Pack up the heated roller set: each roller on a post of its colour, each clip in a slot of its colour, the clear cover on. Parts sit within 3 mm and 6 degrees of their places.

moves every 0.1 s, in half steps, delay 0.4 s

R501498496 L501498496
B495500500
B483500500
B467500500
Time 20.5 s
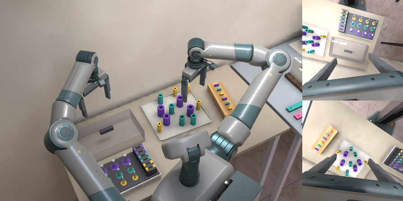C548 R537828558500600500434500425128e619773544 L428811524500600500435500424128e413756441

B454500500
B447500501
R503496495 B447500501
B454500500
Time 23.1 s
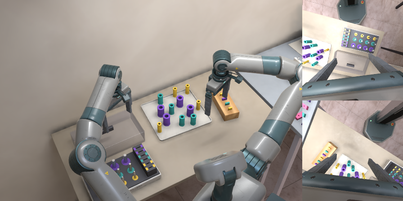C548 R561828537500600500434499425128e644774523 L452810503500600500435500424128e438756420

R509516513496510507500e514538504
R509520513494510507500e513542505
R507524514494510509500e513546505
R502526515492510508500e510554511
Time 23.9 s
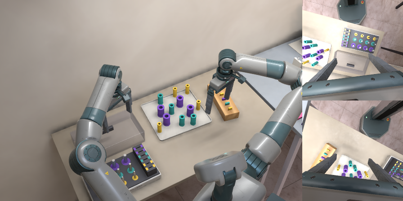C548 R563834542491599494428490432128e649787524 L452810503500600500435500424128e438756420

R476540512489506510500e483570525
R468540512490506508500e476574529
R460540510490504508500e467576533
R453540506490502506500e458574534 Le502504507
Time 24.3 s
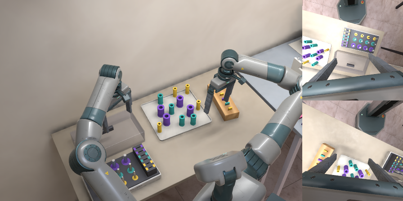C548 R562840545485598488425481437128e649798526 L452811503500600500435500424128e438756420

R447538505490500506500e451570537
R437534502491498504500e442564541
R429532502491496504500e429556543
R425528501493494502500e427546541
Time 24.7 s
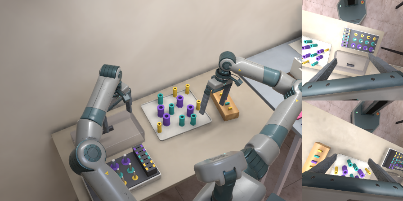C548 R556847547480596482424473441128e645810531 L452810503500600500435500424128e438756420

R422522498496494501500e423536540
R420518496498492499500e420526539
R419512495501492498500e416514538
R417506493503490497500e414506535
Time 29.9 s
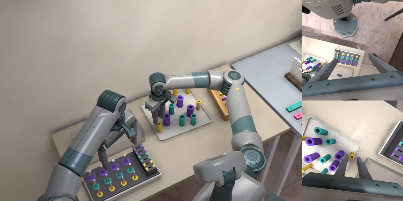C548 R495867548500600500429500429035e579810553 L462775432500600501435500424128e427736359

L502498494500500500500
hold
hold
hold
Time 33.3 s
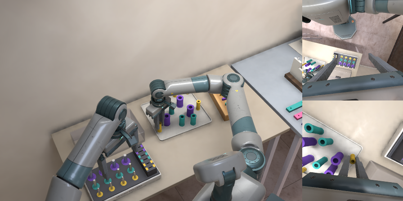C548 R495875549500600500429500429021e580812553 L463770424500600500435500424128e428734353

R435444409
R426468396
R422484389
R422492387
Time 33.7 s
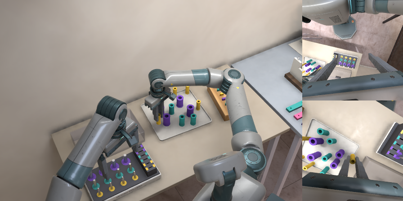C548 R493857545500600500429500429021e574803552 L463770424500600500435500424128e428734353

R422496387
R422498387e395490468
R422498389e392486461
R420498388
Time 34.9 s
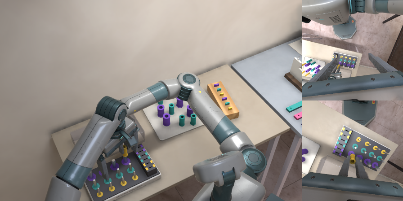C548 R452851490501600500429501429021e520796533 L463770423500600500435500424128e428734353

R436500407
R447502420
R457504435
R468508455
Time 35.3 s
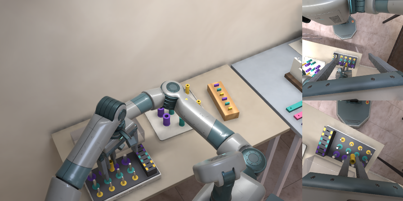C548 R438851471501600500429501429021e504794518 L463770423500600500435500424128e428734353

R484512475
R495514488
hold
hold
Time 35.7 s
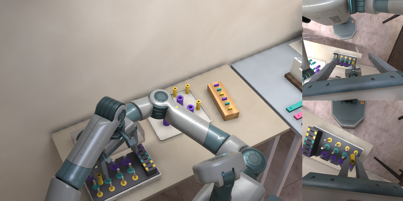C548 R429852457501600500429501429021e495794507 L463770423500600500435500424128e428734353

hold
hold
hold
hold
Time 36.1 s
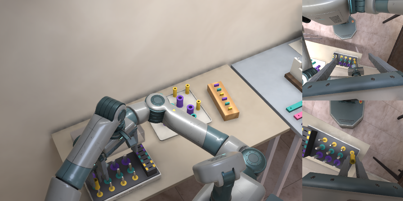C548 R427854455500600500429500429021e494795506 L463770423500600500435500424128e428734353

R505498503
hold
R505498503
hold
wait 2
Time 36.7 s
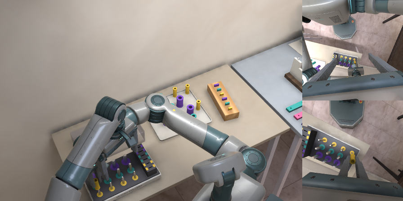C548 R427854455500600500429500429021e494795507 L463770423500600500435500424128e428734353

R503508503
R503520505
R503534505
R501542502
R502554501
R502560501
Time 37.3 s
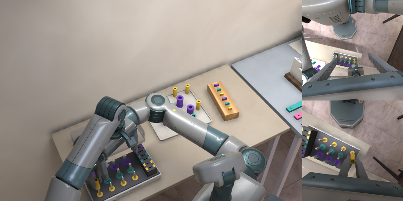C548 R427855455500600500429500429021e494796507 L463770423500600500435500424128e428734353

R504554501
R504542501
R502524501
R502512501500500500515
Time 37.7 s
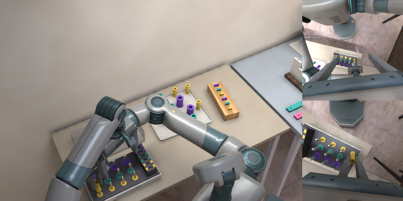C548 R427863456500600500429501429021e494801508 L463770423500600500435500424128e428734353

hold
hold
hold
hold
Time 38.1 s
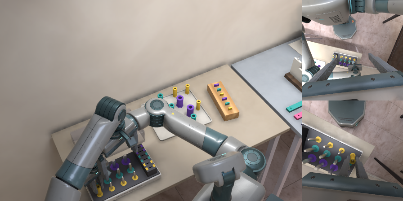C548 R427870456500600500429500429021e494805508 L463770423500600500435500424128e428734353

hold
R504456499
R507420504
R525408531499502502500
R548430562
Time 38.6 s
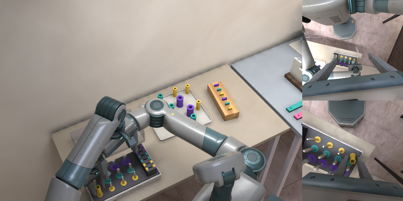C548 R427870456500600500429500429036e494805508 L463770423500600500435500424128e428734353

R569462591500504500500
R580482606500504500515
R583498611501504498500
R585502609501504498500
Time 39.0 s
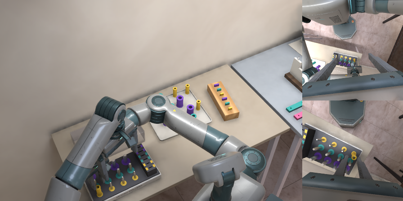C548 R430858460500600500429500430036e498798512 L463770423500600500435500424128e428734353

R583506609501504498500
R585504609500504500500
R583506609500504500500e605506567
R585504609501504498500
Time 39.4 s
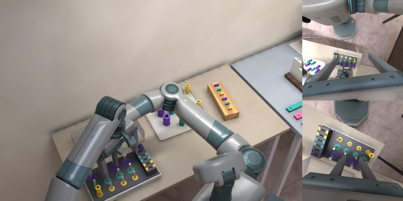C548 R444856479500600500427500431051e513798527 L463770424500600500435500424128e428734353

R583504609501504498500
R583504609501504498500
R583506611501504498500
R583506611501504498500
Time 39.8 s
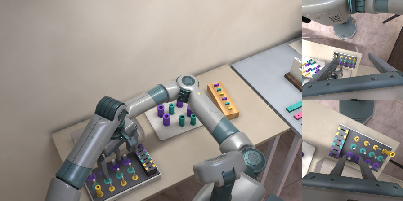C548 R458857498499600500426500433051e531799540 L463770424500600500435500424128e428734353

R583506609500504500500
R583504609500504500500
R583504609500506500500e603506519
R581506608
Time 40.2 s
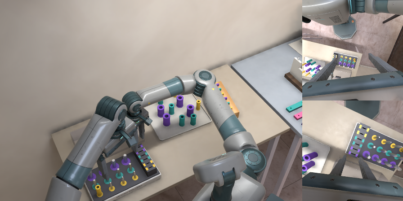C548 R472859517500600500424500435051e550802548 L463770424500600500435500424128e428734353

R581506608502504499500
R581508608502504499500
R576512603
R571520593500504500500
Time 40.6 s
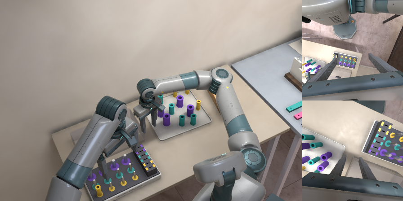C548 R486860536500600499422499437051e569804552 L463770424500600500435500424128e428735353

R557528573
R542534554502504501500
R523532529
R512528511
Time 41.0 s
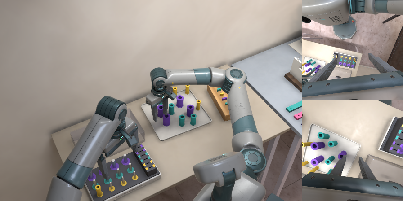C548 R499862554500600500421500439051e584806552 L463770424500600500435500424128e428735353

hold
R501506498
hold
hold
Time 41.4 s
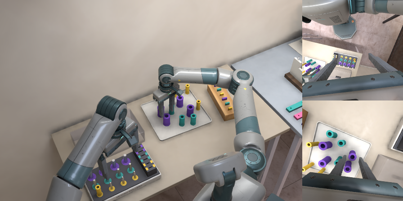C548 R505868561500600500420500440051e589809552 L463770424500600500435500424128e428735353

hold
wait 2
R499496496
R497496495
hold
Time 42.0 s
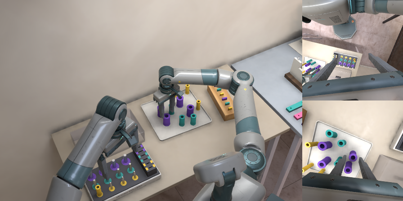C548 R505869561500600500420500440051e589810552 L463770424500600500435500424128e428735353

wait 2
R499520498
R499542498e496514501
R499554496e494516500
R501546498
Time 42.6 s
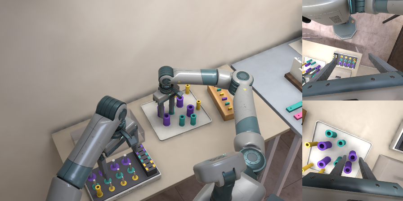C548 R504869561500600500420500440051e589810552 L463770424500600500435500424128e428735353

R501530496
R501516498500500500500
hold
R501500498
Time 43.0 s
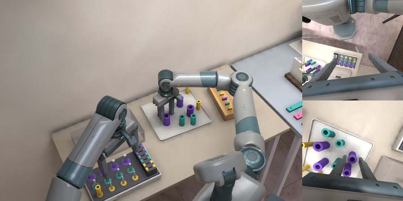C548 R504877561500600500420500440051e589812552 L463770424500600500435500424128e428735353

hold
R501496496500500500460
R501496498500500500460
R501496498500500500460
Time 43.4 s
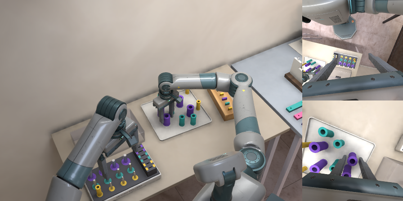C548 R504879561500600500420500440051e589813552 L463770424500600500435500424128e428735353

R501498498500500500490
R501492498500500500490
R501470498500500500490
R501438498
R499402496
R494380492
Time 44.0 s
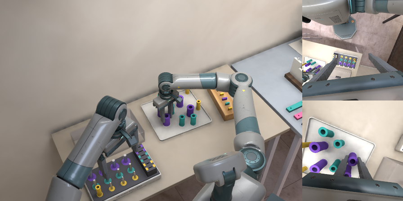C548 R504879561500600500420500440036e589813552 L463770424500600500435500424128e428735353

R473382470
R448400447
R423432424e412460498
R407458412
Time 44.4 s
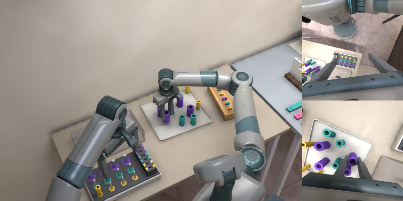C548 R504868561500600500420500440036e588808552 L463770424500600500435500424128e428735353

R399478403
R398490401
R398496401
R400498401
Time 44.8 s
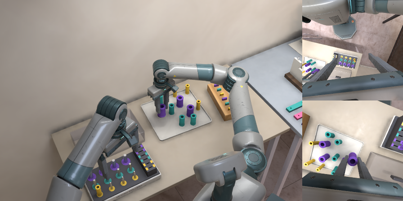C548 R495853552500600500420500440036e576801552 L463770424500600500435500424128e428734353

R400498401e386490470
R400498401e385488464
R398498401e385488457
R398498401
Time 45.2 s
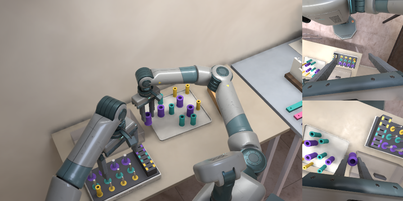C548 R477851536501600500420500440036e557799549 L463770424500600500435500424128e428734353

R398498401
R400498401
R400498401
R399498403
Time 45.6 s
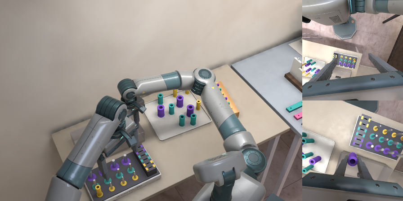C548 R460851519501600500420500440036e537797542 L463770424500600500435500424128e428734353

R401498404
R403498404
R410498410
R419498421
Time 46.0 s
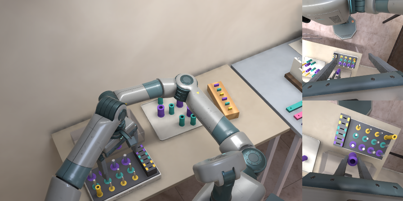C548 R442851502501600500420501440036e517796531 L463770424500600500435500424128e428734353

R434502435
R449504449
R469510469
R486514484
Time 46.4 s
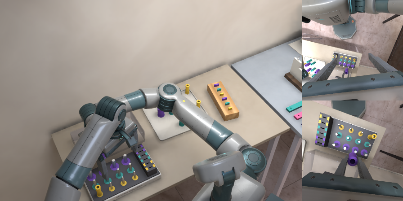C548 R425851486501600500420501440036e501795516 L463770423500600500435500424128e428734353

hold
R501504498
hold
R502498499
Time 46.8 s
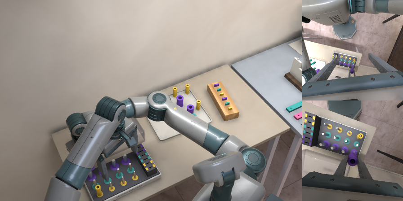C548 R416853478501600500420501440036e495796508 L463770423500600500435500424128e428734353

hold
hold
hold
R504498501
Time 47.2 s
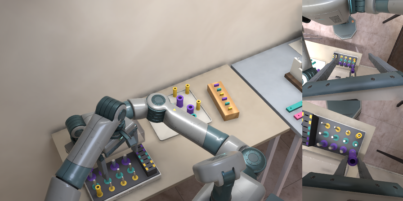C548 R416854478500600500420500440036e495797508 L463770423500600500435500424128e428734353

R505498503
R507498504
hold
hold
hold
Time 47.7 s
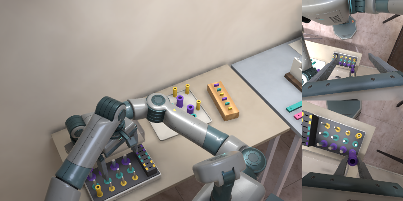C548 R416854478500600500420500440036e495797508 L463770423500600500435500424128e428734353

R503508497
R503520497
R503536497
R502544499
R504554501
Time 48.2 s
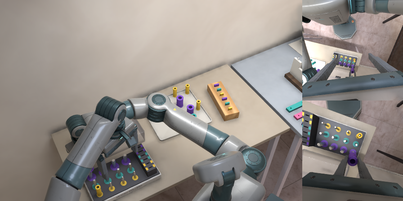C548 R416854478500600500420500440036e495797509 L463770423500600500435500424128e428734353

R504560501
R504554501
R504540499
R504522499
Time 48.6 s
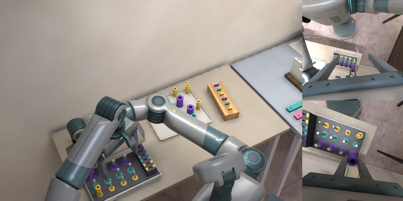C548 R416860478500600500420500440036e495801509 L463770423500600500435500424128e428734353

R504512499500500500514
hold
hold
R502498501
